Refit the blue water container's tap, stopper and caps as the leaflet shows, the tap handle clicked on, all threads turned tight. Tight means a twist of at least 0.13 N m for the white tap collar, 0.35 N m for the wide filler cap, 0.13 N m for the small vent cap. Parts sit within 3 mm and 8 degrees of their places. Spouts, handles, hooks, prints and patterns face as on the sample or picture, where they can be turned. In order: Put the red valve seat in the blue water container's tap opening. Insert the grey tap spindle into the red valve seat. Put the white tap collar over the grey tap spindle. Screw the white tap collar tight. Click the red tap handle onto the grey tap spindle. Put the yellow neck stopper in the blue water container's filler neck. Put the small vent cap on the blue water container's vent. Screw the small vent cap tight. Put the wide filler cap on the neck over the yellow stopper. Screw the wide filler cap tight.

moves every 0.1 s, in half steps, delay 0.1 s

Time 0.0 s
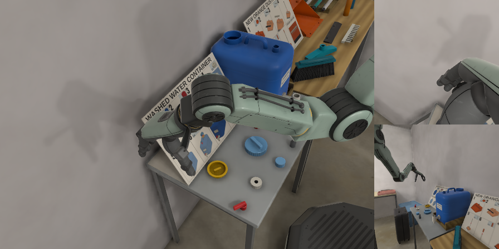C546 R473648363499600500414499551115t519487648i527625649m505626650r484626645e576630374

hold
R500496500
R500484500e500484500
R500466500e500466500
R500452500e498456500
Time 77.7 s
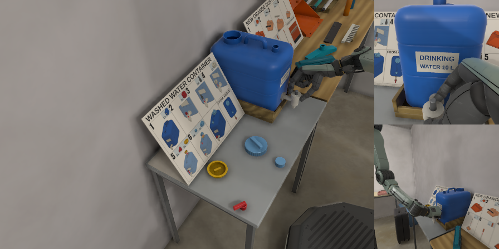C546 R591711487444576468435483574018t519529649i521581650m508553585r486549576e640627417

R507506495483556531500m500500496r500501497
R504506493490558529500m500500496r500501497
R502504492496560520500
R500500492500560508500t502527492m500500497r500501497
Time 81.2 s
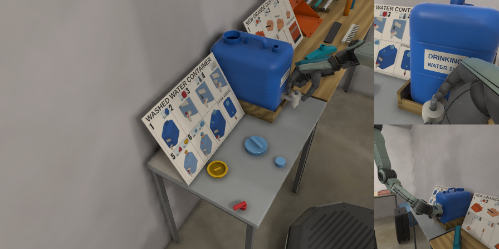C546 R591712487459584464417483553026t520525649i520587650m508552590r486549579e639626422

Rt500504500i500494500
Rt500499500
Ri501494500
R500500500496508501500t500507499i501493499m500500499
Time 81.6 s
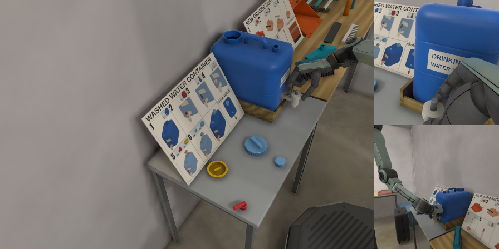C546 R591711487461585464415482549022t519526649i520583650m508552590r486549579e639625424

R502502498493518503500t501517497i502484496m500500497r500500497
R505502497488534510500t502526493i503477492m501500496
R507504497480548518500t503525493i504476492m500500496r500500496
R509506498476554526500t503526493i504475492m500500496r500500497
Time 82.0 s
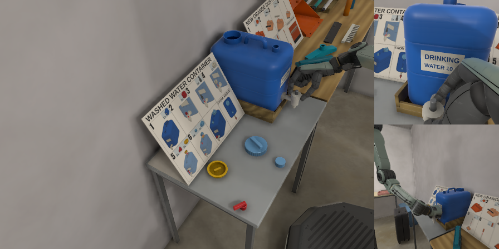C546 R591711487451580466427483566018t519529648i520580650m508552586r486549577e640626420

R509506498477554530500m500500496r500500497
R507506495484556529500m500500496r500501497
R506504493488558526500m500500496r500501497
R502504490496560520500
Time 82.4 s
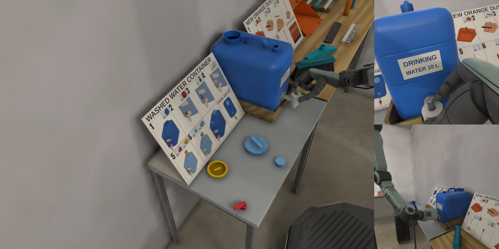C546 R592712487424562482464483592018t520529648i520580650m508552581r486549573e640629410

R498502489500558510500m500500497r500501497
R498500491501548504500
R497500493502534500500m500501498r500501497
R498500498502520500500
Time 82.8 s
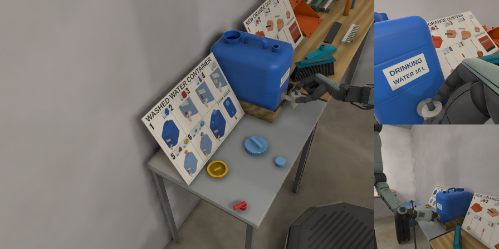C546 R592712487418556512503483599018t520529648i520580650m508553577r486550569e638630390

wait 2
Rt502523494i504479493m500501499r500501499
Rt500510498i501491498m500500499r500501500
Rt500499500i499500500m500499500r500500501
Ri500501500m500499501r500499501
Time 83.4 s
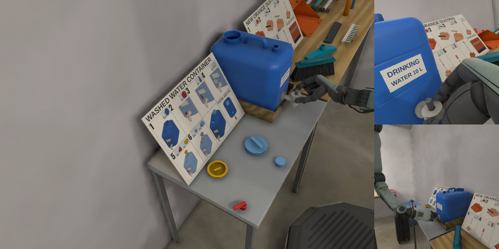C546 R592712486419556517509483598020t520527648i520581650m508553576r486552568e638630386

Rr500499500
Rt501500500
Rt500498500i500502500
Rt500495500i499507500m500500502r500499502
Rt500493500i499509500m500500507r500499506
Rt500496500i500506500m500500507r500499506
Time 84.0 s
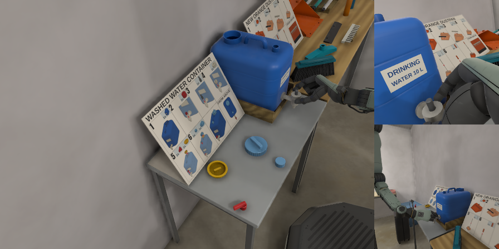C546 R592712487419556517509483598029t520522649i519588650m508553580r486550570e638630386

Rt499500500i500502500m500500507r500499507
Rt500502500m500500506r500499506
Rt500502500
R500500502500492500500
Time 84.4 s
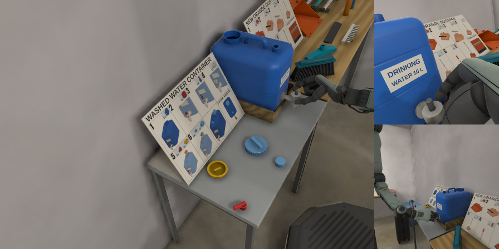C546 R592712487419556517509483598030t519522649i520590650m508553588r486548578e638630386

R499500504500480498500m500500501r500500501
R498498508501464496500
R500498510499448494500m500500501
R500498512500440488500
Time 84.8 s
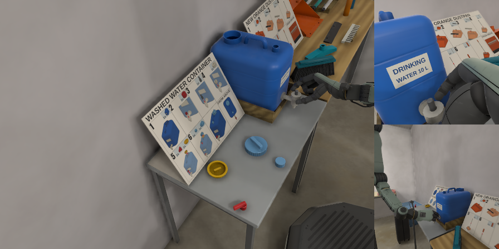C546 R591712487418558501489482598030t520522649i520590650m508552589r486548579e638630393

R498498510506438479500
R494494507512440474500
R491492504516444471500
R491494502522444472500
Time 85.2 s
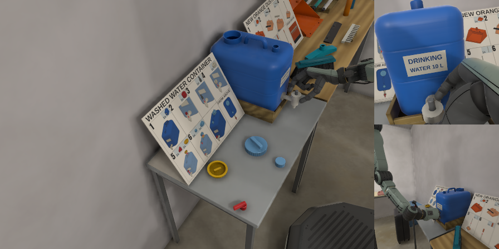C546 R591712487439573470440482578030t520522649i520590650m508552589r486548579e640628415

R491494502523446476500t500501500i500498500
R493496503518456483500t500504500i500494500
R498498502512468490500t500505500
R498498500507484497500i500494500
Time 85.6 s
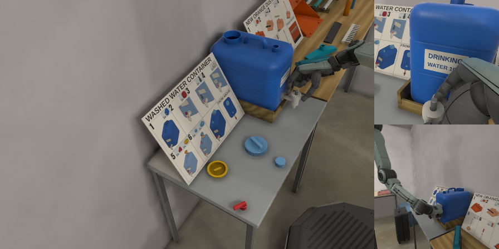C546 R591712487459584464417483553026t520524649i520587650m508552589r486548579e639626422

Rt500504500i501494500
R500500500500500500500t500499500i501494500
R500500500t500501499i500497499
R500500500498508502500t501511498i502488497m500500498r500500498
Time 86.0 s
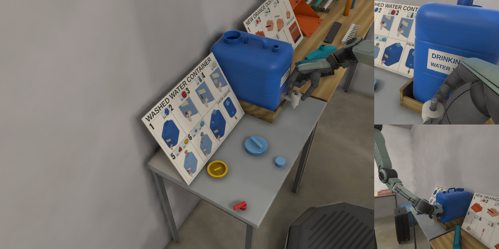C546 R591711488462585464415482549022t520526649i520581650m508552590r486548579e639625424

R502502498493518505500t502522495i503480494m500499496r500500496
R504502499485534511500t502527493i503476492
R506502499480548518500m500500496r500500496
R509504496479552524500i504476492m500500496r500500497
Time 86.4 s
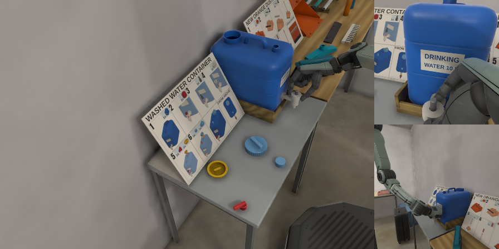C546 R591712487450580466427483566018t519528648i520580650m508552586r486548576e640626420

R509506496478554528500m500500496r500501497
R507506495481556531500m500500496r500501497
R506504493488558528500
R502504490496560520500m500500496r500501497
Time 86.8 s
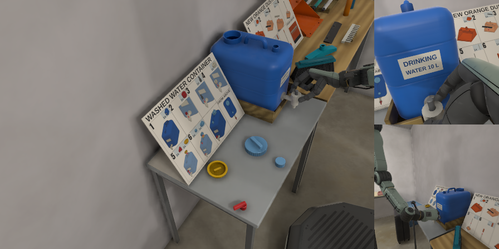C546 R592712487423562482464483592018t519528648i520580650m508552580r486549571e641628410

R498502489500558508500
R498500491502548502500
R497500493502534502500t503525493m500501498r500501498
R498500498502520500500
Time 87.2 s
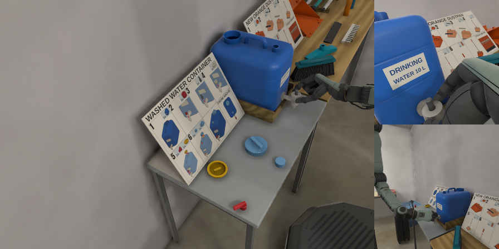C546 R592712487418557512503483599018t519529648i520580650m508552577r486550569e638630390

hold
hold
Rt502521495i503479494m500501500
Rt501509498i501491498
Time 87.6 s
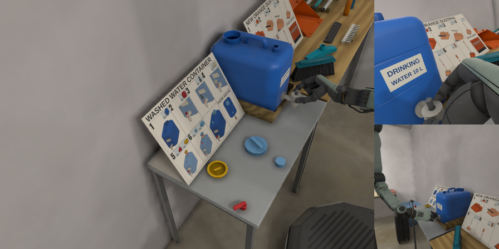C546 R592712487419557517509483598018t520529648i520580650m508553576r486551568e638630386

Rt500499500i500501500m500499500
Rm500499500
hold
Rt501500500i500501500
Rt500499500i500502500
Rt500494500i499508500m500500503r500499502
Rt500494500m500500507r500499506
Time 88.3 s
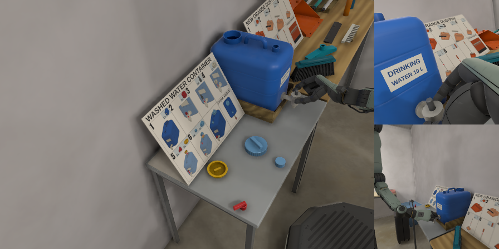C546 R592712487419557517508483598023t520525648i520583650m508553576r486551568e638630386

Rt500496500m500499510r500497508
Rt500501500i500501500m500499508r500498508
R500500502500492500500m499500506r500499506
R499500504500480500500
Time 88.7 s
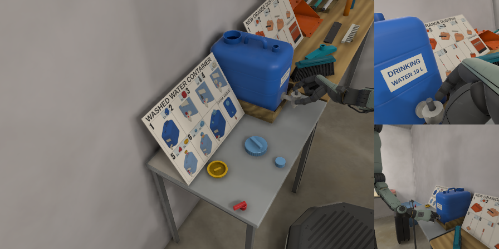C546 R592712487419557516508483598030t520522648i519590650m508552587r486548577e638630386

R500498508500464498500m500501502
R500498510501448494500
R498498512503440486500r500500501
R498496510504438478500
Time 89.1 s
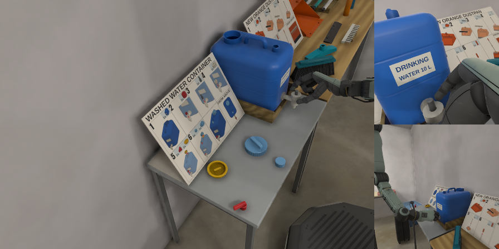C546 R591712487421561488471481594029t520523648i519590650m508552589r486548579e640629404

R497494505512442474500
R493494505518444471500
R491494502520444472500
R491492502521444476500i500499500
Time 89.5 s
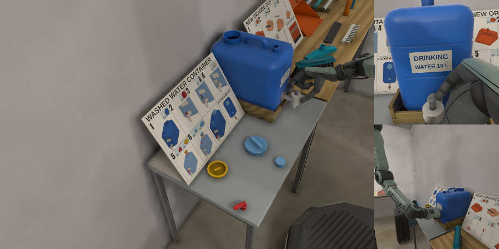C546 R591712487442575469436482575029t520523648i519590650m508552589r486548580e640628415

R493496503518456483500t500504500i500495500
R496498501512470490500
R498498500507482495500t500504500i501495500
Rt500503500i501495500
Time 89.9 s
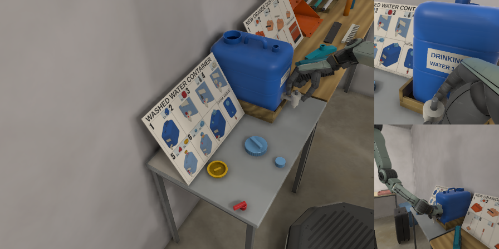C546 R591712487462585464415483549023t520526648i520585650m508552589r486548580e639625424

Rt500503500i501495500
Rt500503500i500498500
R500500500498508502500t500502500i500496499
R502502498495516505500t500511498i501487497m500500498r500500497
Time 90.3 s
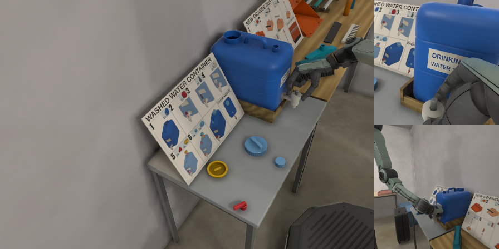C546 R591712487462585464415483550021t520527649i520583650m508553589r486548580e639625425

R504502499490530510500t502521495i503478494m500500496r500500496
R506502499483542515500t502524493i504475492
R507504497479548520500t502525493i504475492m500500496r500500496
R507504497478550526500m500500496
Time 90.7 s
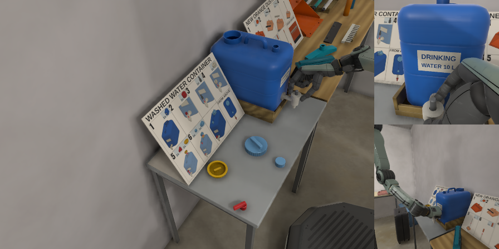C546 R591712487446578467432482571018t519529648i520581650m508553585r486548576e640627418

R507506495482548529500m500500496r500500497
R507506495486546528500t503525493m500500496r500501497
R505504497492538521500
R501502496496528511500m500500496r500501497
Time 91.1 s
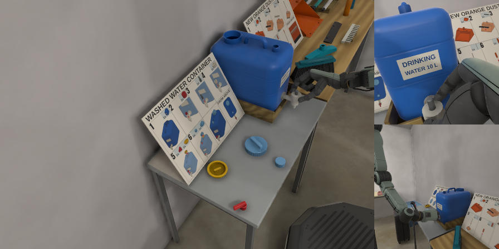C546 R592712487422560482465483592018t519530648i520581650m508553580r486549572e641628410

R499500496499516504500
Rm500501497r500501497
hold
R500500502
